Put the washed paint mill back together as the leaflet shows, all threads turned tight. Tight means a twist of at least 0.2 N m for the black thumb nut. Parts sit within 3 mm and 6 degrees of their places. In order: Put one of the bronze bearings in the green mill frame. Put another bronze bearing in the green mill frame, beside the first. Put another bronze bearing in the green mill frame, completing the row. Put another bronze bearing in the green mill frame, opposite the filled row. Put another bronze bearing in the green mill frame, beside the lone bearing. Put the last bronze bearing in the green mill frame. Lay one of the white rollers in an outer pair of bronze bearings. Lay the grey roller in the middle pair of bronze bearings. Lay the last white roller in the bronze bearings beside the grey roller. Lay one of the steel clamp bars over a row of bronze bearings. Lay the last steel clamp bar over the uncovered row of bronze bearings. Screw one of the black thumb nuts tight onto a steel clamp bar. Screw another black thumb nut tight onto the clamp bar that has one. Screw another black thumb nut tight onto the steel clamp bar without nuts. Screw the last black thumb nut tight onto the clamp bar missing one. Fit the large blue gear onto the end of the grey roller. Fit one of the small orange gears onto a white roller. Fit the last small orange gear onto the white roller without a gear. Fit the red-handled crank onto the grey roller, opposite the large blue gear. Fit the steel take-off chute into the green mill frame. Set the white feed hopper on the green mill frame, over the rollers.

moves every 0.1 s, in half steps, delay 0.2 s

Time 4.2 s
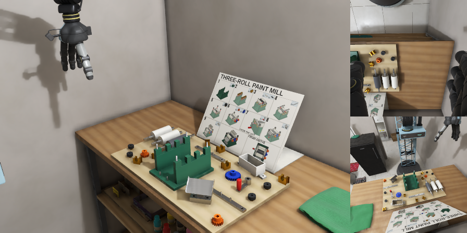C524 R405587568500600499444500583152t500408676i530590678m500590678r470590678e379459473

hold
Ri500503499r500503499
Ri500513494r500513494
Ri500520490r500520490
Ri500527483r500527483
Ri500521485r500521485
Ri500514489r500514489
Ri500507494r500507494
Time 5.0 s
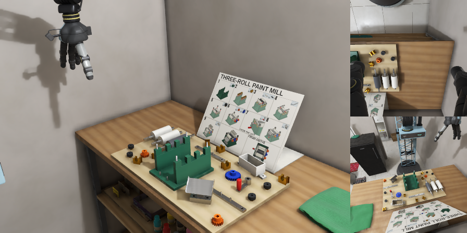C524 R405587569500600499444500583152t500407676i530614665m500590678r470614665e379459473

hold
hold
B504500498
B515500493
B530500487
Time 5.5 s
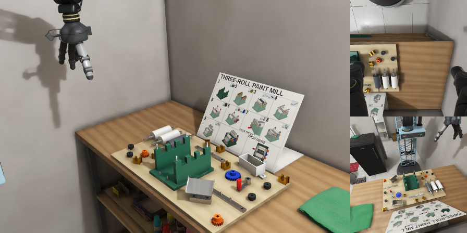C524 R406587569500600500444500583152t500407676i530624657m500590678r470624657e380459473

B543499482
B552499478
R503500500 B557499477
B558499475
B555499476
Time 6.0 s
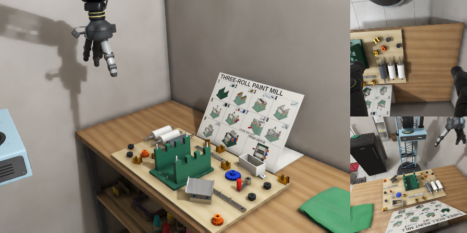C524 R435587576500600500450500586152t500407676i530624657m500590678r470624657e402459482

B548499479
B537499484
R496498499 B523500491
hold
hold
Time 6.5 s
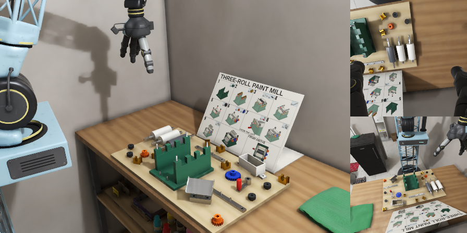C524 R464588581499600499456500590152t500407676i530624657m500590678r470624657e425459490

hold
hold
hold
hold
hold
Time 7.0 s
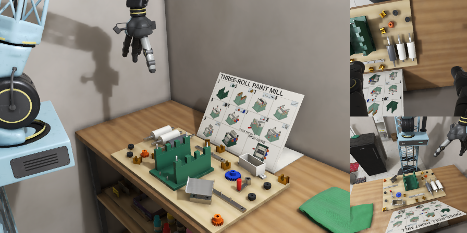C524 R464588581500600499456500590152t500407676i530624657m500590678r470624657e425459490

hold
R503494500t500502500m500498500
R507490497t500506500m500494500
R524502490t500509500m500491500
R542520483t500510500m500490500
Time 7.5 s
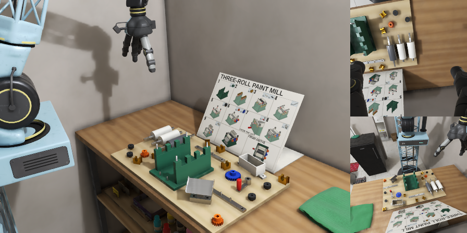C524 R464586581500600500456500590152t500410676i530624657m500587679r470624657e424459490

R561544477500498500500t500510499m500490499
R571560472t500509499m500490499
R574568471500498500500t500507500m500490500
R574570471500498500500t500506500m500490500
R571570472501496498500t500507500m500489500
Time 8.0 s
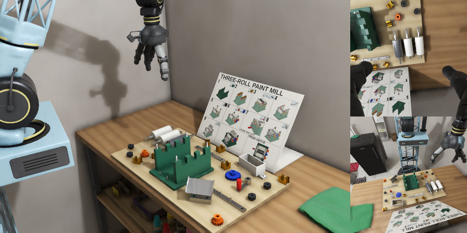C524 R478597576499600499454500589125t500424676i530624657m500572678r470624657e433462491

R571570472t500507500m500489500
R571570472501498498500t500508499m500489500
R570572474501496498500t500508499m500489500
R570572474t500508500m500489500
R568572472500496497500t500509500m500489500
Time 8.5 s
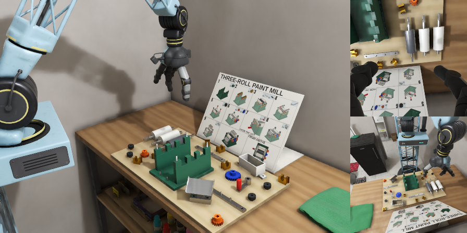C524 R500618567499600500452500587096t500435676i530624657m500554678r470624657e453473494

R570572474t500509500m500488500
R569572475501496498500t500510500m500488500
R570572474t500509500m500488500
R568574472501498498500t500509500m500489500
R567576474501496498500t500510500m500494500
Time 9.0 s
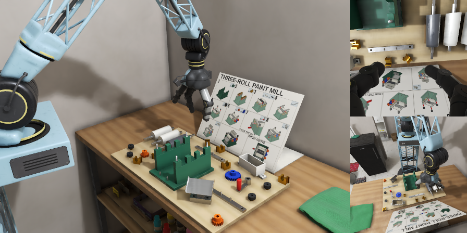C524 R517636561499600500449500586069t500446676i530624657m500538678r470624657e467484495

R563574476t500511500m500495500
R552564478t500512500m500496500
R540550484500498497500t500512500
R526536491t500512500m500498500
R516526494t500502499i500500501m500495499r500500501
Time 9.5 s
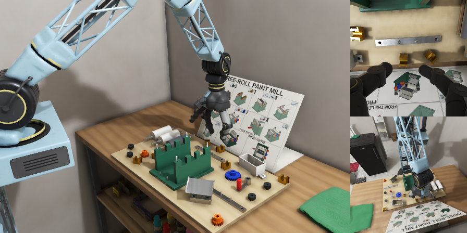C524 R533655555499600500447500585044t500460676i530624657m500528678r470624657e482500495

R508516496501500498500t500508497i500495504m500484495r500495504
R504508498t500502500i500499500m500501500r500499500
Rt500502500m500500501
Rt500509499i500502498m500492498r500502498
Rt500502501i500508493m500504501r500508493
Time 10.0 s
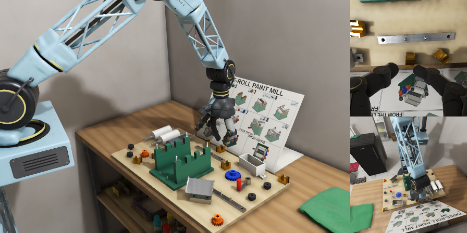C524 R537661553500600500447500585027t500470675i530619662m500521676r470619662e486505495

hold
R500502500i500505496r500505496
R499510502i500501498r500501498
R499520502
R497528500i500501499r500501499
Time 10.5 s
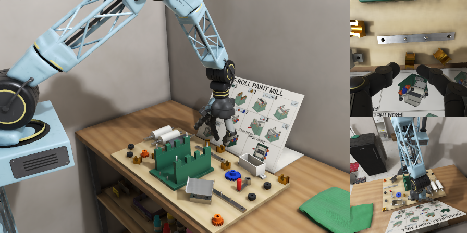C524 R536662553500600500447500585030t500472676i530624658m500526678r470624658e486506496

R497532500
R499528502
R500524500
R500516500
R500508500
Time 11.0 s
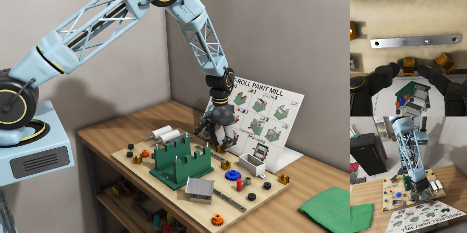C524 R536669554500600500447500585031t500472676i530625657m500526678r470625657e488510498

hold
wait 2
Rt500504500m500497500
Rt500505500m500496500
Rt500505500m500495500
Rt500505500m500496500
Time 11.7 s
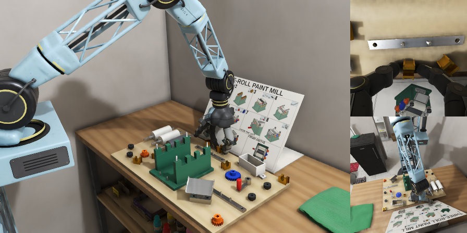C524 R536670554500600500447500585028t500473676i530625657m500525678r470625657e489511498

Rt500505500m500496500
Rt500505500m500496500
Rt500505500m500495500
Rt500502499m500497499
Rt500505498i500495504m500492497r500495504
Rt500508496i500493506m500487494r500493506
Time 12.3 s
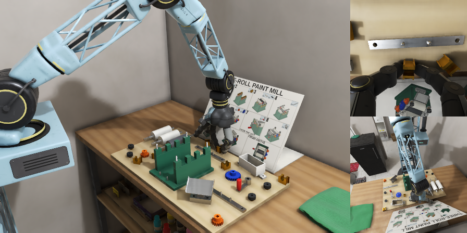C524 R536670554500600500447500585016t500480676i530625657m500519679r470625657e489511498

Rt500509496i500493506m500486494r500493506
Rt500510497i500492506m500486495r500492506
R500496500i500492506r500492506
R500490500t500509497i500492506r500492506
R498474499i500492505r500492505
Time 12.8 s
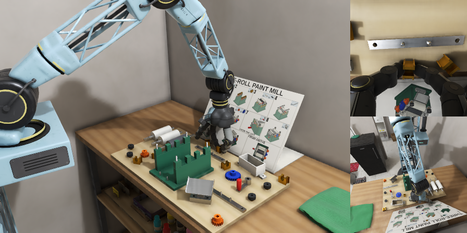C524 R536670554500600500447500585013t500481676i530615664m500518677r470615664e489511498

R493454495i500492505r500492505
R483432493t500509497i500492505m500485495r500492505
R471412489500496500500i500492505m500487495r500492505
R458402483500494500500i500494503r500494503
R446406479500494500500i500497501r500497501
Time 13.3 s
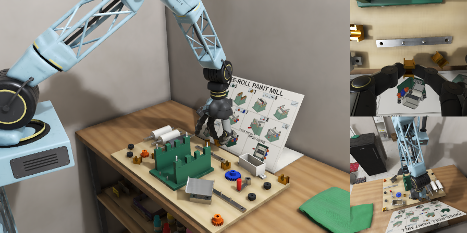C524 R533656552501600500446500584010t500482676i530602673m500516677r470602673e482500494

R435420474499494502500i500498501r500498500
R420438471499494502500i500497501r500497501
R408460464499496502500
R400482461499496502500
R411506467499494502500
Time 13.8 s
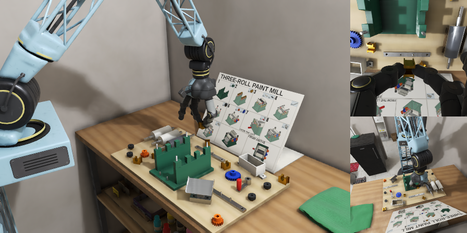C524 R513637545501600500441501581010t500482676i530596676m500516677r470597675e465480486

R432524474
R458534483499498504500
R481532492
R494526498
R497516500
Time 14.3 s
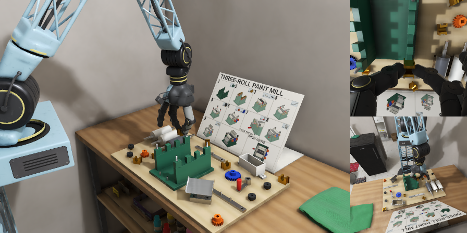C524 R498641539500600500439500579010t500482676i530595676m500516677r470596676e460476486

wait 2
R500500500
R500500500
hold
R501500498502498501500
R500500497507498505500
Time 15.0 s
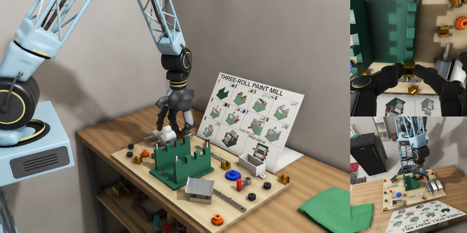C524 R497644539500600500439500579010t500482676i530595676m500516677r470596676e462478487

R501502498508500506500
R501502498
R500504500
R499506502
hold
